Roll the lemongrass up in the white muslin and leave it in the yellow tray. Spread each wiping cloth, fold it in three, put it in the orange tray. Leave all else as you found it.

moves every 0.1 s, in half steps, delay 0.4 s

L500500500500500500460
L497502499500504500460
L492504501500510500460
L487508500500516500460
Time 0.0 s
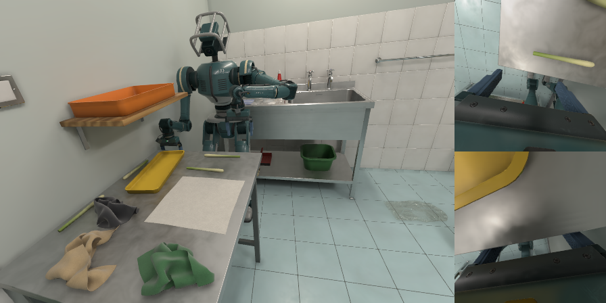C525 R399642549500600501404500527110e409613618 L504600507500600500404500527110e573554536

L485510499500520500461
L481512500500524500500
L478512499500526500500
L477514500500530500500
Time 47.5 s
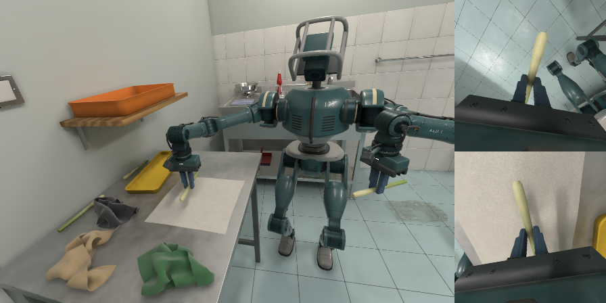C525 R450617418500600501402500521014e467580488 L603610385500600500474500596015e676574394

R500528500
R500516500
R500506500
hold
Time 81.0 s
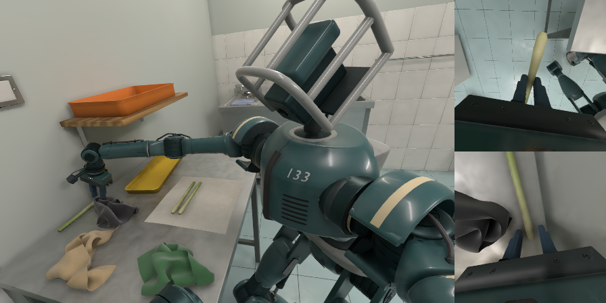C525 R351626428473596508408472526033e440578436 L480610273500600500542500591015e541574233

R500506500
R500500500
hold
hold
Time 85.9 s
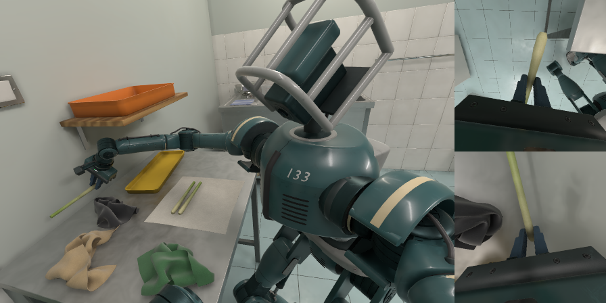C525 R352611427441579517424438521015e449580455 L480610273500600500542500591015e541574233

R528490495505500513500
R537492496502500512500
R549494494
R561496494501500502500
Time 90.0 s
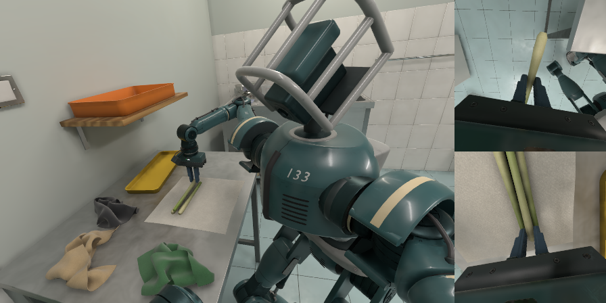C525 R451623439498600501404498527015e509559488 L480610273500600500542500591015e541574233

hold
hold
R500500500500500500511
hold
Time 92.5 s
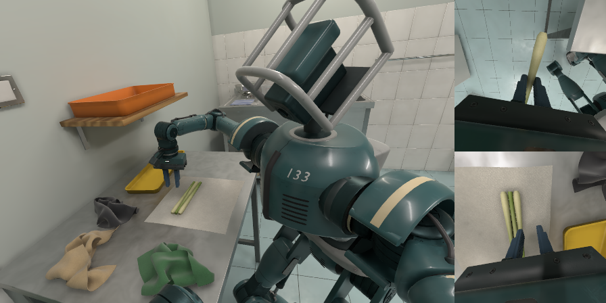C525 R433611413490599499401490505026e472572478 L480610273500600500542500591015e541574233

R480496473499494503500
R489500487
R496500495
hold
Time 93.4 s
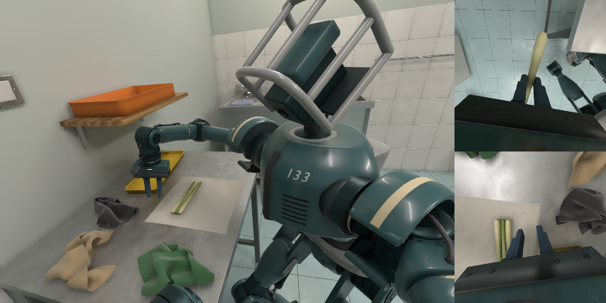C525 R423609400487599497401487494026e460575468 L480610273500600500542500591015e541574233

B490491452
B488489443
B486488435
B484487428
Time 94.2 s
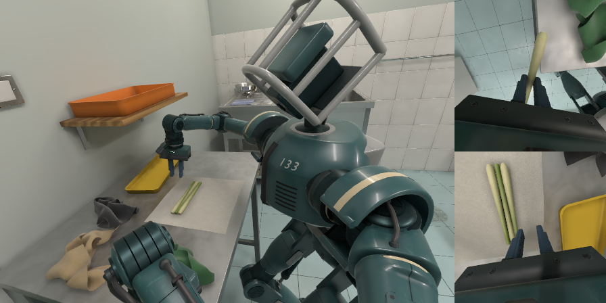C525 R441609439486599500403486518026e493575496 L464610302500600500563500578015e514574249

B484487428
B486488435
B488489444
B490492453
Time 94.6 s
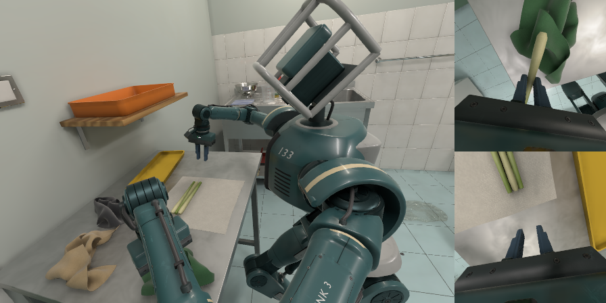C525 R465609470487599503409486540026e529575514 L456610331500600500579500561015e492574268

B492494463
B495495475
B498497488
hold
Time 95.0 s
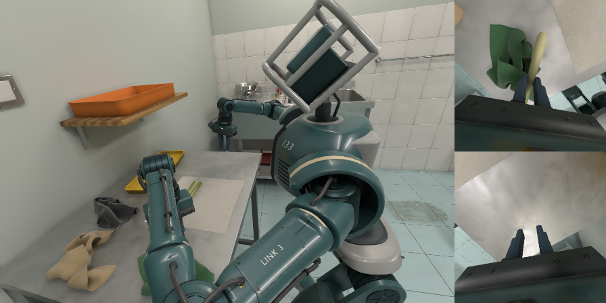C525 R488609490487599505418486555026e559575521 L455610355500600500588500547015e479574286

hold
hold
hold
L498500518500506500500
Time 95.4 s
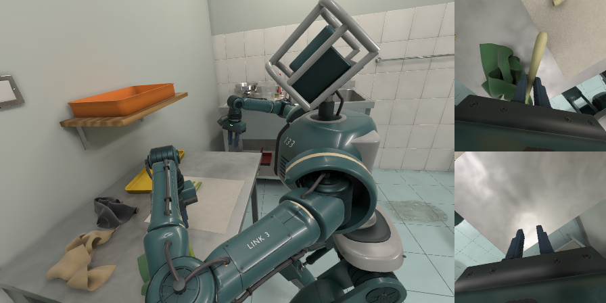C525 R494609494488599506421486559026e567575523 L455610361500600500591500542015e476574291

L494502538500512500500
L492502558500518500500e472486548
L491502566500520500500e470478555
L489500578501524502500e466486569
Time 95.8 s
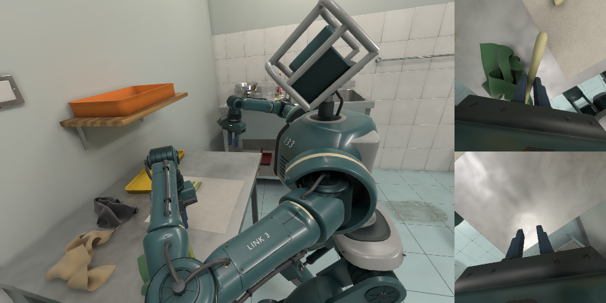C525 R494609494488599506420486559026e566575523 L455610362500600500591500541015e476574292

L487502585501528502500e471496577
L488502589500528500500e472496586
L488502589500528500500e478498584
L488502589501528502500e483498586
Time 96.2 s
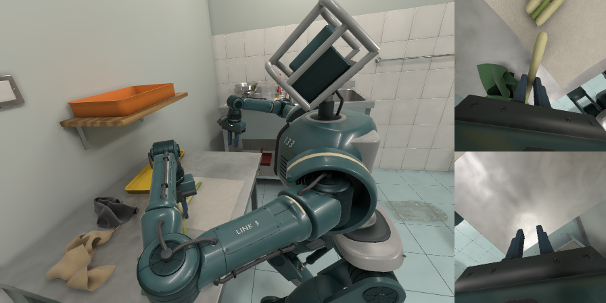C525 R494609494488599506420486559026e566575523 L453610376500600500596500527015e469571304

L486504589503528501500e489496584
L486502589503528501500e494492582
L488502589501528502500
L488502589501528502500
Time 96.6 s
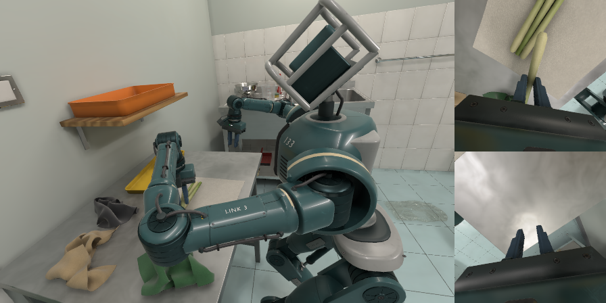C525 R494609494488599506420486559026e566575523 L450611395500600499600500506015e464571323

L489504584500528500500
L489512567500520500500
L493522547501510502500
L496532525503502501500
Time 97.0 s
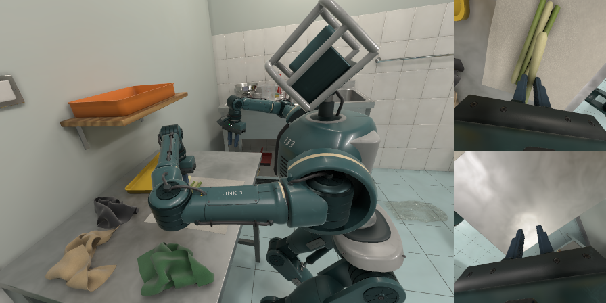C525 R494609494488599506420486559026e566575523 L447611414500600500599500485015e463569342

L498532507503496501500
L500522500500496500500
hold
hold
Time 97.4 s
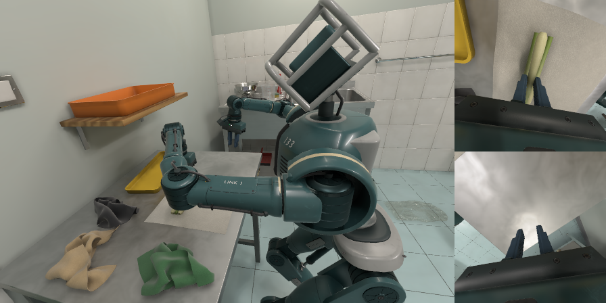C525 R494609494488599506420486559026e566575523 L445616425500600500597500476015e465571353

hold
hold
L500504500
L500508500
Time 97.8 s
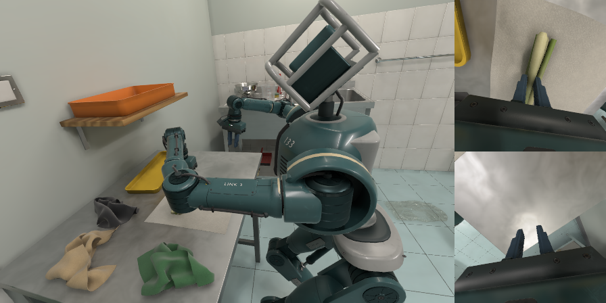C525 R494609494488599506420487559026e566575523 L445618425500600500597500477015e465572353

L499510498
L499510498
L502512499
L502512499
L500512500
L500510500
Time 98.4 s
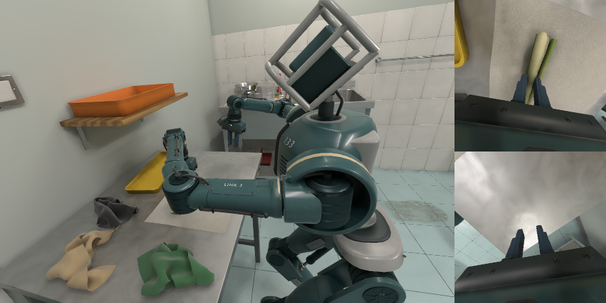C525 R494609494488599506420487559026e566575523 L445620425500600500597500477015e465573352

L500508500
hold
hold
hold
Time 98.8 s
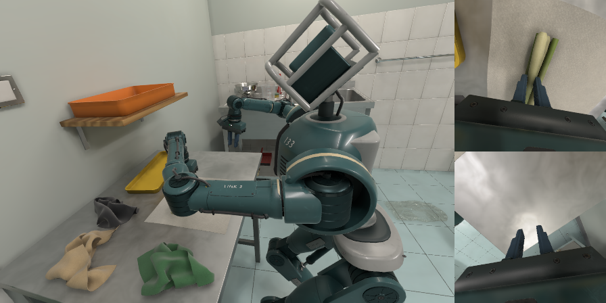C525 R494609494488599506420487559026e566575523 L445623424500600500597500477015e465575352

L500500500500500500510
L500500500500500500509
hold
hold
hold
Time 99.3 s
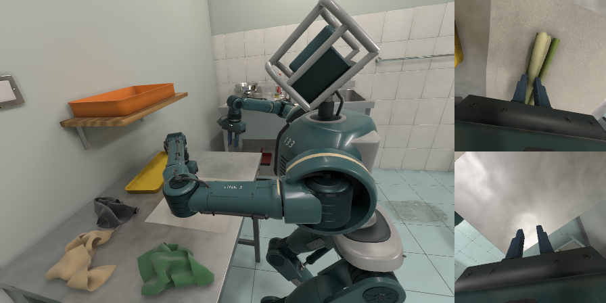C525 R494609494488599506420487559026e566575523 L445623424500600500597500477015e465575352

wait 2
L500486500
L502472499502502499500
L502464499
L500466500
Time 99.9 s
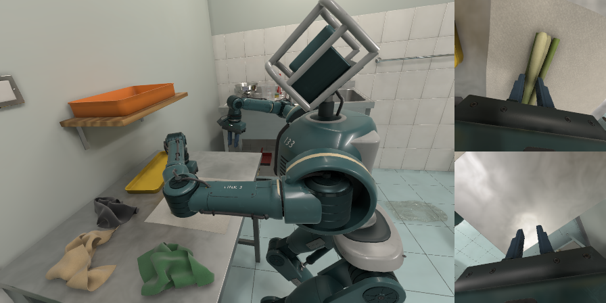C525 R494609494488599506420487559026e566575523 L445623424500600500597500477024e465575352

L500480500e499484504
L500494500e499490503
hold
hold
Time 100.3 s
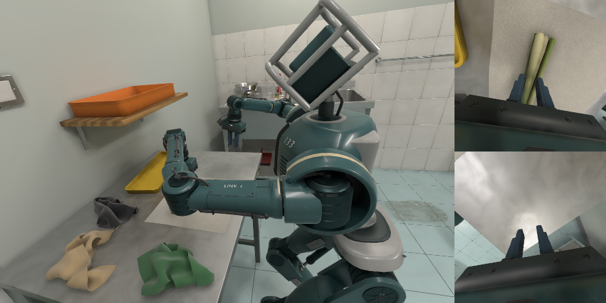C525 R494609494488599506420487559026e566575523 L446618424500600501597500476024e465572352

R486500490500498500514 L494500496500500500516
R471500478499496498500 L489498491
R458502470499492496500 L483498487
R452502466499492496500 L480498486
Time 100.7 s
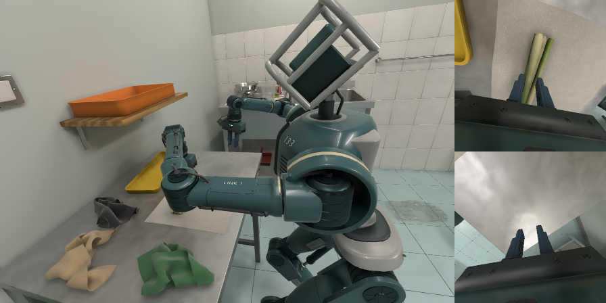C525 R494609494488599506420487559026e567575523 L446616424500600501597500476024e465571352

R443502458499490498500 L475498483500502500500
R437504452499488496500 L472498480
R432504449499488496500e414500472 L471498478
R432502449499488496500e423488471 L471498478498502501500
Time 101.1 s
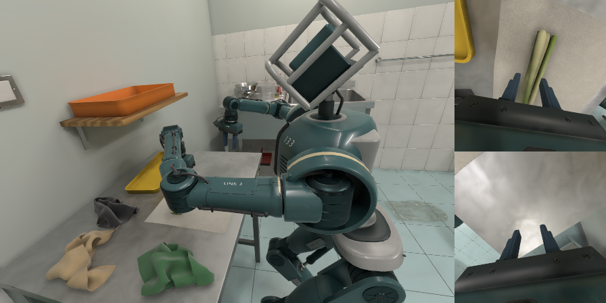C525 R488609489489599505418488556040e555577521 L443616422500600501597500477040e465571350

R431500447499488496500e423488465 L469496479
R429502448499488496500 L469496479
R429504446499488496500e422486453 L471498478
R429502448499488496500e431478452 L471500478500502500500
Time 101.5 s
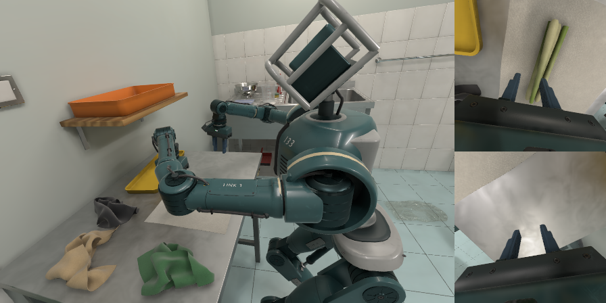C525 R474610479492600503413491549040e537577515 L437615418500600501597500476040e464570348

R429500448499488498500e433480447 L469498479
R429502448499488498500e436486442 L469498479
R429504448499488496500 L471502478
R430504450497488497500 L473506482500502500500
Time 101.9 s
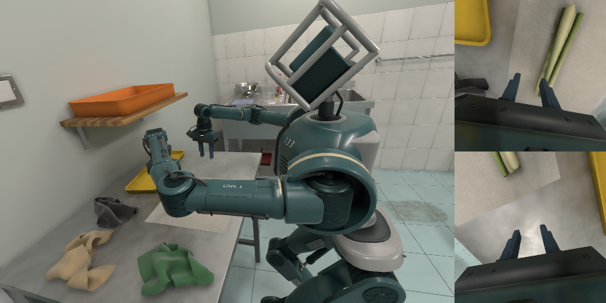C525 R459611467496600502409495541040e521574505 L431615413500600500597500475040e464570346

R433506453497488499500 L474512486
R440512459499490498500 L477516489
R452524470 L482518491
R464536483500498500500 L486518496
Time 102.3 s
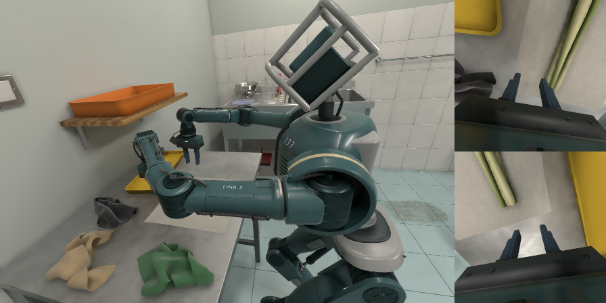C525 R444611456499600501406499533040e508572491 L425615409500600500597500474040e464570345

R476538491 L489516498
R484532495 L491512499
R490518497 L495506498
hold
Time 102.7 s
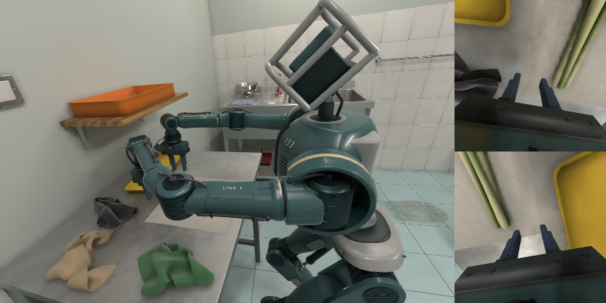C525 R433615448501600500404500527040e500572478 L420618406501600500596500473040e464571346

hold
hold
R502506499500500500494 L504506499500500500495
R506512498 L506512498
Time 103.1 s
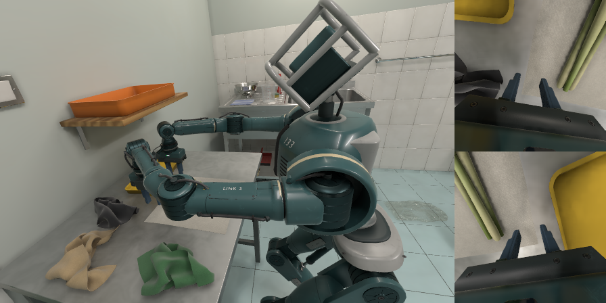C525 R430620447501600500404501527040e499574475 L419620406500600500596500473040e464572347

R508516499 L508516497500500500496e499504490
R510518499 L509516497e498504488
R509520497 L512518498e498506488
R509520497501500502500 L509518497
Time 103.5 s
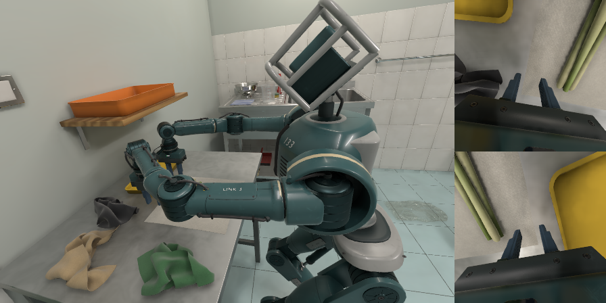C525 R431622447500600500404500527034e499575476 L419621406500600500596500473035e464573346

R508514499 L508514497
R506512500 L506512498
R503508497 L504508499
hold
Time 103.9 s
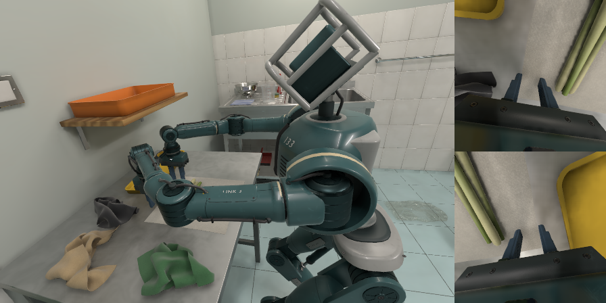C525 R433625446500600500404500527034e501577478 L421625405500600500596500473034e463574343

R500500500
hold
hold
R500502500 L500502500
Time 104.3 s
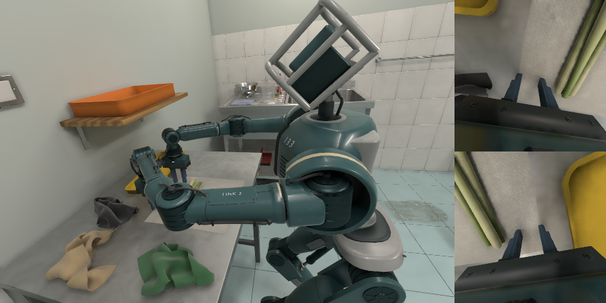C525 R434627446499600500404499527034e501578479 L422627405500600500596500473034e463575342

R500504500 L500504500
R500506500 L500506500
R500506500 L500506500
R500506500 L500506500
R500506500 L500506500
R500506500 L500506500
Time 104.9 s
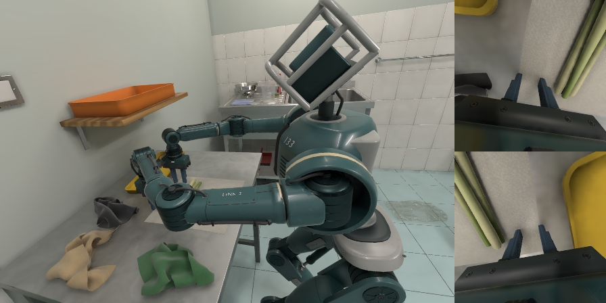C525 R433628446499600500404499527034e501579479 L422627405500600500596500473034e463575342

R500508500
hold
L500508500
hold
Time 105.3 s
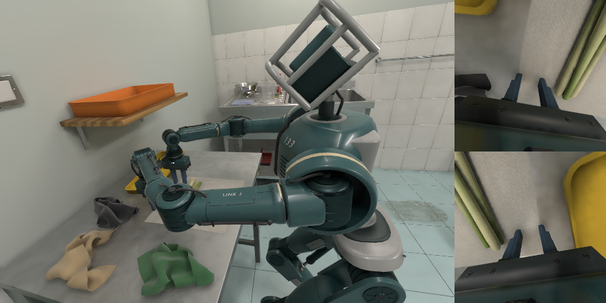C525 R434629446499600500404499527034e501579479 L422628405500600500596500473034e463576342

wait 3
R500508500500500500494 L500508500500500500494
L500506500
R498508501500500500494 L500506500500500500494
hold
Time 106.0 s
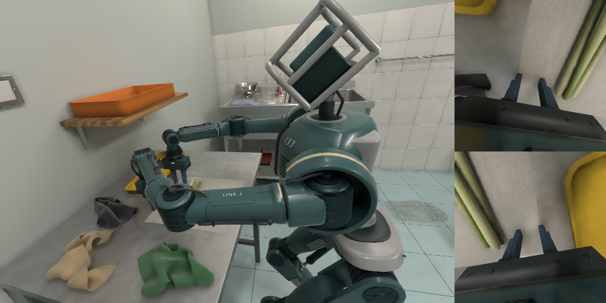C525 R434629446499600500404499527034e501579479 L422628405500600500596500473034e463576342

R500508500500500500494 L498506501500500500494
R500506500
R498506501500500500494 L497508499500500500494
R498508501 L499506498
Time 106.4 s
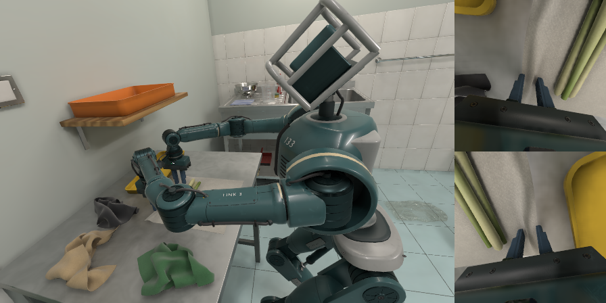C525 R434629446500600500404500527024e501579479 L422628405500600500596500473023e463576342

R500508500500500500496 L499506498499500498496
hold
R501506502500500500497 L500508500498500501497
hold
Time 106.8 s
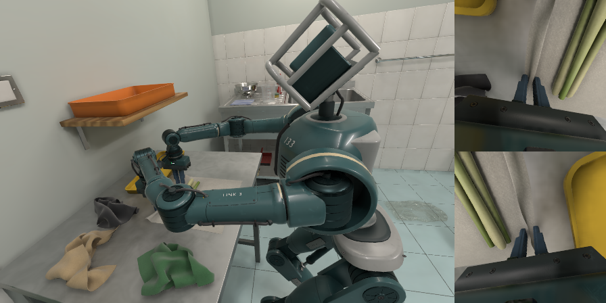C525 R433629446500600500404500527013e501579479 L422628405500600500596501473011e463576342

R499508503500500500497
L499506498
hold
R501508502499502498504
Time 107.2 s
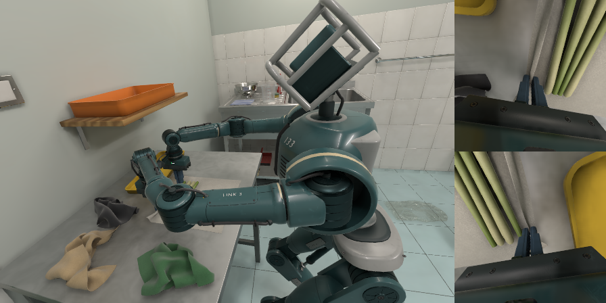C525 R434629446499600500404499527002e501579479 L422628405499600500596501473007e463576342

hold
R501508502500500500500 L499508498
hold
hold
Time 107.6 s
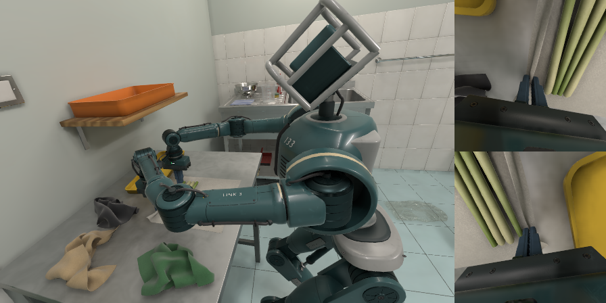C525 R433629446499600500404499527002e501579479 L422628405499600500596501473007e463576342

hold
L500506500
hold
hold
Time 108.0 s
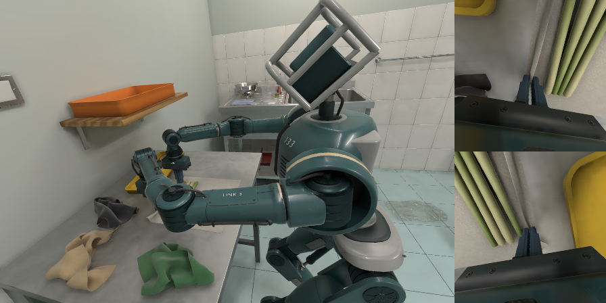C525 R433629446499600500404499527002e501579479 L422628405499600500596501473007e463576342

L499508498
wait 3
R501504502 L499504498
R503500501 L501500497500500500500
R503496501503500501500 L501496497501500502500
R504492501 L501492497501498504500
R504490501501500504500 L504488499
R504488501501502504500 L504488499501500504500
R504488501501502504500 L504490499501500504500
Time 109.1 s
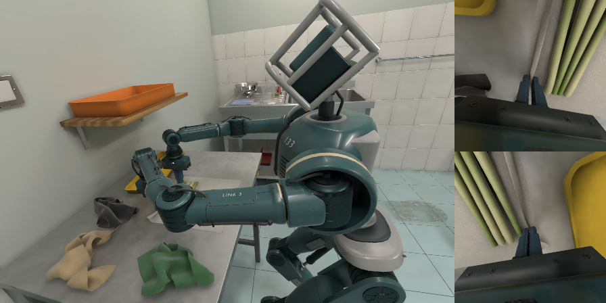C525 R434629446499600500404499527002e502579480 L422628405499600500596501473007e463576341

R506488498501500504500 L505490496502500506500
R506490498502500506500 L506490498502500506500
R506490500503500508500 L508490497502500506500
R508492499503500508500 L508492497502500506500
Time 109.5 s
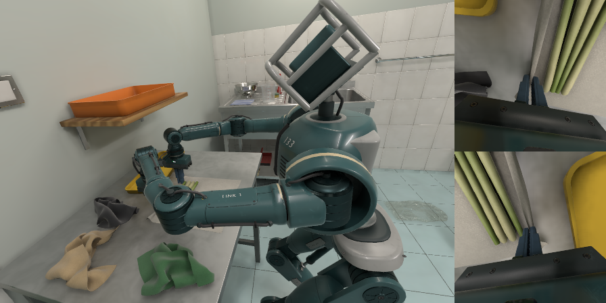C525 R435626446497600501404496527002e502578482 L423625405496600501596504473007e463575339

R509492497502500506500 L508492497503500508500
R508492497502500506500 L508494497503500508500
R508492497503500508500 L508494497501500508500
R508492497503500508500 L508492497500500506500
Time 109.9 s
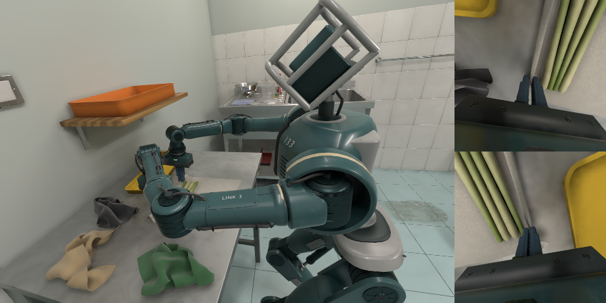C525 R436624446492600502404491527002e504578485 L425623404492600503596508473007e463574335

R508494499503500508500 L509492497502500506500
R508494497503500508500 L508494497503500508500
R509494497503500508500 L508494497503500508500
R510494499502500506500 L508494497503500508500
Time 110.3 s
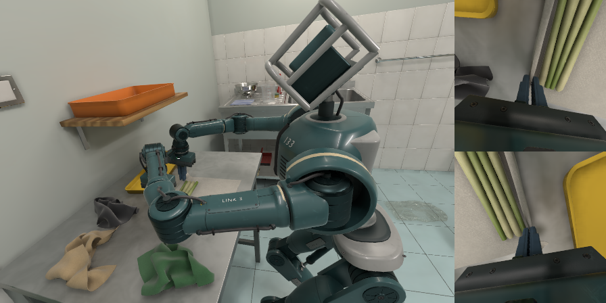C525 R438622445486599504405486527002e506578487 L426622404486599504595514474007e463574332

R508496499502500506500 L508494497503500508500
R508496497503500508500 L508496497502500506500
R508498499503500508500 L509498497502500506500
R510498499503500508500 L509498497501500508500
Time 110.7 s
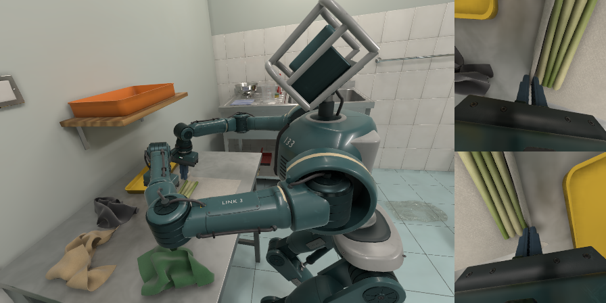C525 R440621444481598506406480527002e507578490 L428620403481598506594520474007e463574329

R509498497503500508500 L508500497501500508500
R508498497502500506500 L508498497502500506500
R508500497502500506500 L509498497502500506500
R508500497503500508500 L509498497503500508500
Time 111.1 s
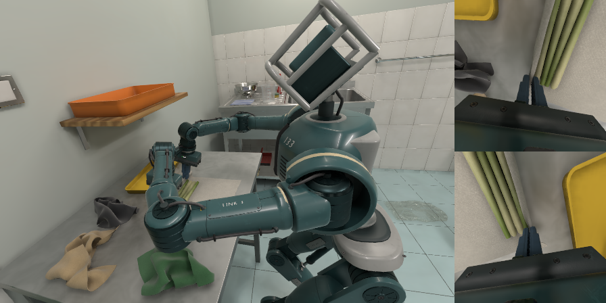C525 R441620444476597507407475527002e509578492 L430619403476597507593525474007e463574326

R510498499503500508500 L508498497503500508500
R510498499503500508500 L508498497503500508500
R508498499502500506500 L508498497502500506500
R508498497502500506500 L508498497500500506500
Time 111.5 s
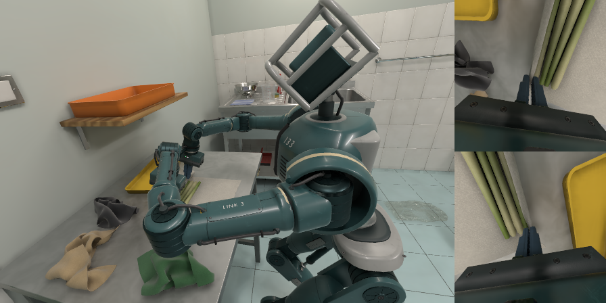C525 R443620443471595508408469526002e510578494 L432619402471595508592531475007e464574324

R506498498502500506500 L508498497500500506500
R506500498502500506500 L508498497502500506500
R506498498502500506500 L503498497501500504500
R506498500 L504500499501500504500
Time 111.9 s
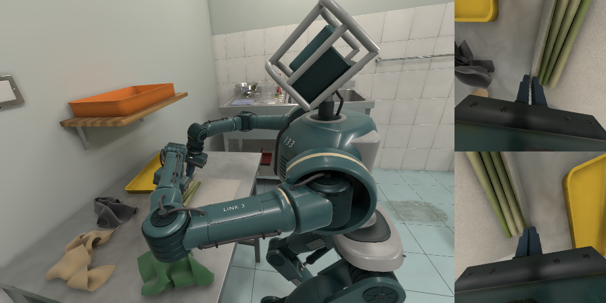C525 R445619443466593509410464525002e512579495 L433618402466593510590536475007e464574322

R504498501501502504500 L504500499501500504500
R504500499 L504500499
R504500499503500501500 L504498499501500502500
hold
